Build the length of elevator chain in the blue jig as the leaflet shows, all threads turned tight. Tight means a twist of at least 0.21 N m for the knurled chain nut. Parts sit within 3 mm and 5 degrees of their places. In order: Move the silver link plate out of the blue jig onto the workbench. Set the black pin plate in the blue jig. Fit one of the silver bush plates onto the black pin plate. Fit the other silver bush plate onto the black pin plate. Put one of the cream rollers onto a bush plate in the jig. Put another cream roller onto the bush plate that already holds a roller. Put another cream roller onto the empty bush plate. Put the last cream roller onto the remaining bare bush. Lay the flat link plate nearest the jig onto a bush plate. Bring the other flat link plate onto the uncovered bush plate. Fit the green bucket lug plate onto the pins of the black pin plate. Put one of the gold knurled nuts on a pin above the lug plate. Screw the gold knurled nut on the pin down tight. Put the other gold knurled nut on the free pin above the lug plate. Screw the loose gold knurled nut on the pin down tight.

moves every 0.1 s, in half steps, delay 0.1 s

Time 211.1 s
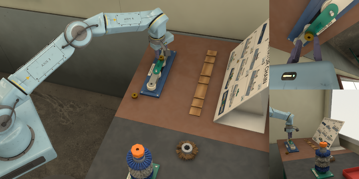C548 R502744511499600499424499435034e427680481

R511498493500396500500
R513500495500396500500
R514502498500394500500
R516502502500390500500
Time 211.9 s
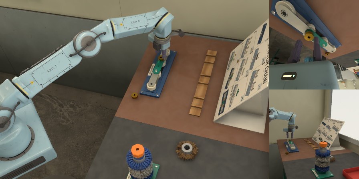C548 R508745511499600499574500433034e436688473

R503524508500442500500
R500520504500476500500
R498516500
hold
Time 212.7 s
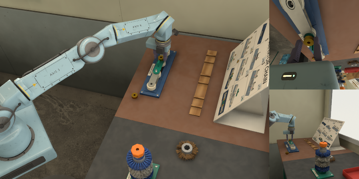C548 R508749512499600499589500454034e437692473

hold
hold
hold
R498500498500530500500
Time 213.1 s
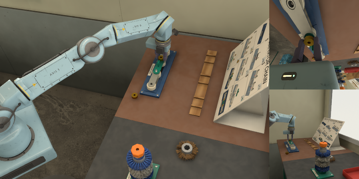C548 R508749512499600499589500454026e437692473

R495502493500578500500
R493502491500606500500e487470509
R491502493502612500500e487468511
R489502495502610500500e482476518
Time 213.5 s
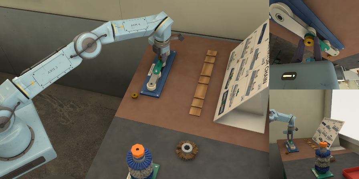C548 R507749511499600499548499412026e435688475

R488502499500610500500
R488502501500608500500
R488502503502608500500
R489502505502604500500
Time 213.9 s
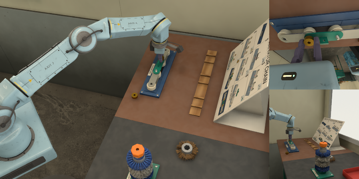C548 R504750511499600499459499409026e430683480

R491502507500600500500
R493502509500598500500
R495502510500596500500
R497502512500592500500
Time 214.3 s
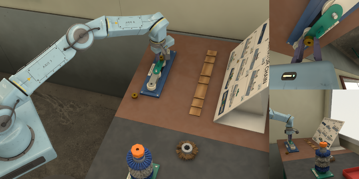C548 R502750512499600500408499460026e428683482

R499502510500578500500
R499502506500540500500
R500502502500512500500
hold
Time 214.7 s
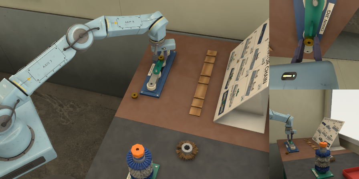C548 R502750513499600499400499496026e428684482

hold
hold
R500502500500498500510
R500502500500498500508
R502500500500500500500
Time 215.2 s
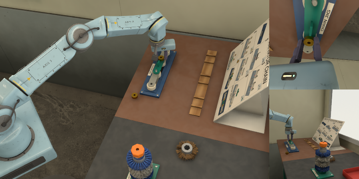C548 R501750514499600499400499495034e428684482

hold
R500492500500490500500
R498472496500466500500
R499462494500440500500
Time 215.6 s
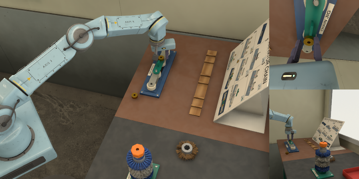C548 R501747513499600499401499484034e427682482

R501476490500420500500
R505494489500406500500
R509500489502402500500
R511498491502400500500
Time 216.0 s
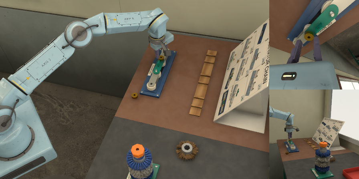C548 R502744511499600499426499433034e428679481

R513500493500400500500
R513500495500398500500
R514500500500392500500
R514500502500390500500
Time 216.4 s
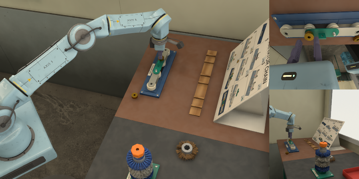C548 R505744510499600500504500400034e432681477

R514502504500388500500
R513502505500390500500
R511510507500402500500
R507522509500416500500
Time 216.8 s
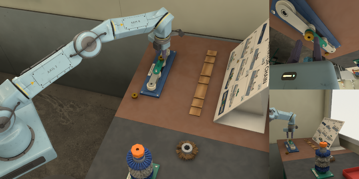C548 R508744511499600499569500427034e435686474

R503526506500446500500
R500522504500478500500
R498514502
hold
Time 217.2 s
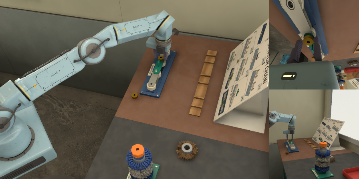C548 R508749512499600499589500454034e438692472

hold
R500498498500500500466
R500500500
hold
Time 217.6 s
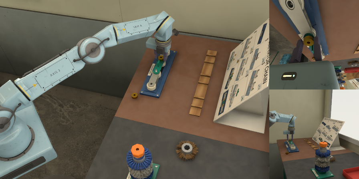C548 R508749512499600499589500454027e437692473

hold
R500502500500502500500
R498502498500536500500
R497502494500582500500
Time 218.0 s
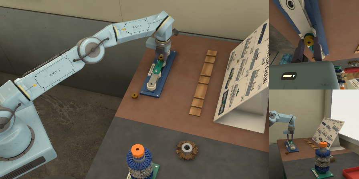C548 R508749512499600499583500444026e437691474

R493502493500608500500
R491502493502614500500e482468516
R488502497502614500500e482470514
R488502499500612500500
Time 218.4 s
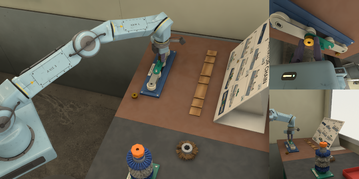C548 R506749510499600499526500403026e434687476

R488502501500610500500
R490502503502606500500
R489502505502604500500
R491502507500604500500
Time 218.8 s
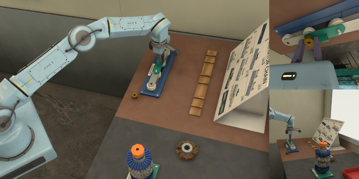C548 R503750511499600500447499415026e430683479

R493502509500602500500
R495502510500596500500
R497502510500594500500
R499502508500568500500
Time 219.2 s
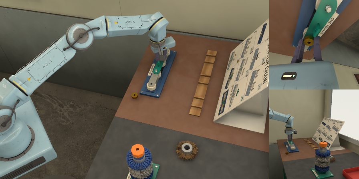C548 R502750513499600500402499482026e428683482

R500502504500530500500
hold
R500502500500500500500
R500502500500500500510
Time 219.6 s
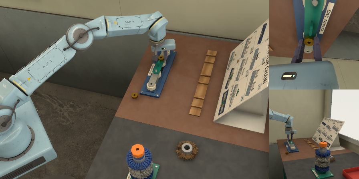C548 R502750514500600500400500496026e428684482

R500502500500500500508
hold
hold
hold
R500486498500482500500
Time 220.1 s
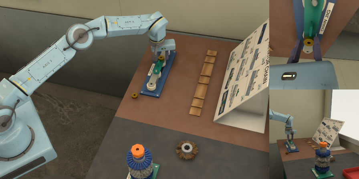C548 R502750514500600500400500496034e428684482

R498466496500456500500
R499464492500432500500
R503482490500416500500
R507496489500404500500
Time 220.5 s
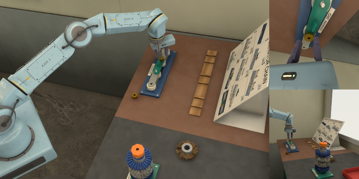C548 R501745513499600500406499467034e427680482

R509500491500400500500
R511500493500398500500
R513502493500398500500
R513500493500396500500
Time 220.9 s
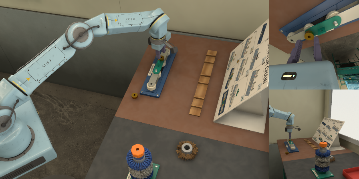C548 R503744511499600500453499412034e429680479

R514500500500394500500
R516500502500390500500
R513502505500388500500
R511502507500392500500
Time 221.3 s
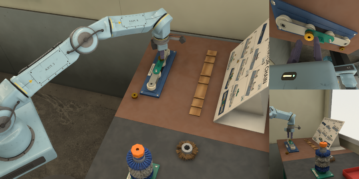C548 R507744510499600499541500409034e434684475

R509514509500404500500
R507526507500424500500
R501526506500458502500
R500520502
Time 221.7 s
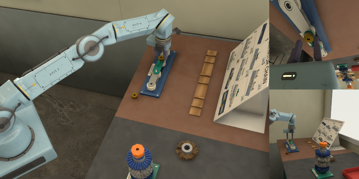C548 R508747512500600499586500449034e437690473

R498510500500498500500
hold
hold
R502502498
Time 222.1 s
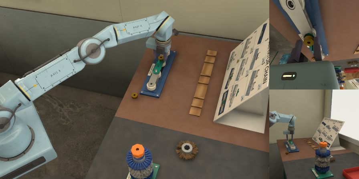C548 R508750512499600499589500454034e437692473

hold
hold
R500500500500500500466
hold
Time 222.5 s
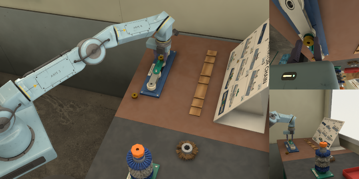C548 R508750512499600499589500454034e438693472

hold
hold
R500500498500508500500
R496500496500548500500
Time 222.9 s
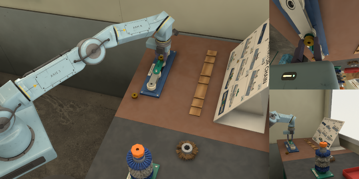C548 R508750512499600499589500454026e437692473

R495502493500588500500
R491502493500606500500
R489502493500610500500e482466514
R488502497500610500500e483472512
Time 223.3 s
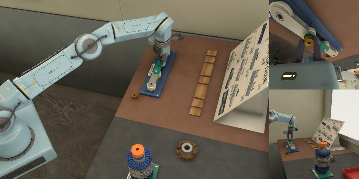C548 R506750511499600499542499409026e434686476

R488502499502608500500
R488502501502610500500
R488502503500608500500
R489502505500604500500
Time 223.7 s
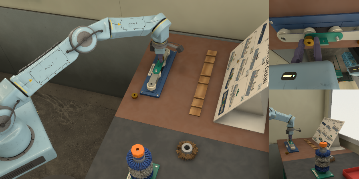C548 R504750511499600500462499407026e430683480

R491502507500600500500
R495502508500588500500e489510511
R497502508500572500500
R497502508500562500500
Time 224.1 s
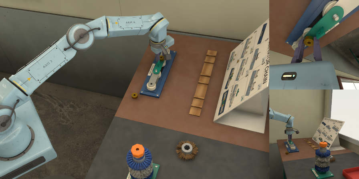C548 R502750512499600499415499448026e428683481

R499502508500558500500
R499502508500560500500
R499502508500560500500
R501502506500544498500
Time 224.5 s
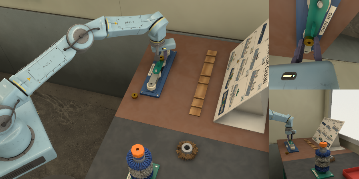C548 R502750514499600499400499497026e428685482

hold
hold
R500502500500502500510
hold
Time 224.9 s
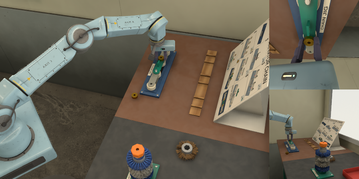C548 R502750514500600499400500510026e428685482

R502500500
hold
hold
R500494500
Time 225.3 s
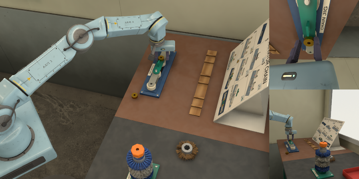C548 R502750514500600499401500511036e428685482

R498488500
R491474491500490500500
R485464476500478500500
R474464459502462500500
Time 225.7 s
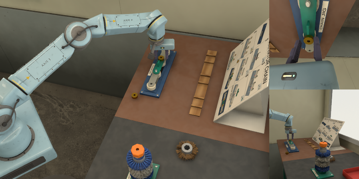C548 R500746513500600499400500506036e426682483

R466478444500448500500e457428511
R463488438500444500500
R461494435500442500500
R461498435498440500500
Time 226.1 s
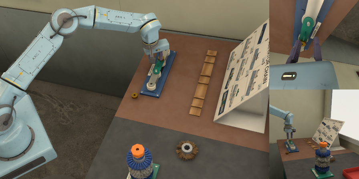C548 R492742499500600501407500464036e415664486

R463500436498440500500
R463500434500440500500
R463502436500440500500
R463508438500442500500
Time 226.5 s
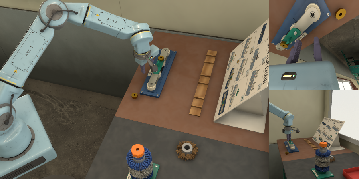C548 R484742485500600501432500427036e410654484

R463516438498442502500
R463530436498440502500
R465546438500442500500
R469552448500452500500
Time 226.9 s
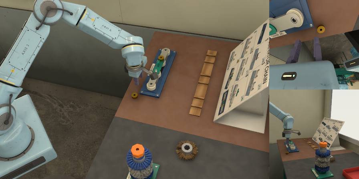C548 R476747473499600500465500406036e409650482

R480548464500466500500
R488532481500480500500
R495514491
hold
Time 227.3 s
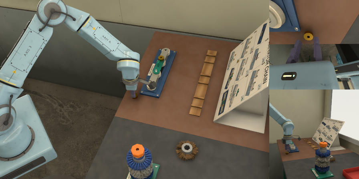C548 R472755466499600500486500401036e412650480

hold
R500500502500508500500
R498500502500514500500
R498502502500520500500
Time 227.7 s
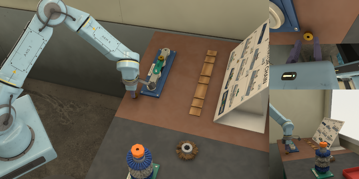C548 R472755466499600500482500402036e412651480

R498504502500524500500
R496504502500524500500
R496506502500518500500
R500522502500510500500
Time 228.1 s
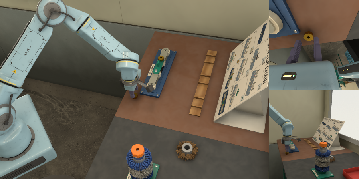C548 R471756466499600500466500406036e411651481

R502536504
R502528502
R500508500500500500500
R500500500
